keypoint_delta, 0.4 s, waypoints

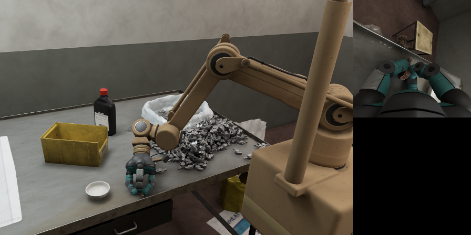R -89 657 824, 3 58 -82, -85 -41 -32, 9, tips 0 -19 118, 5 3 111, -16 9 119. Camera 680, 2 42 91, 100 -5 0

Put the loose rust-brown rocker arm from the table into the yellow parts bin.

R500492500492497498507504503t500504498i506504505m504497497
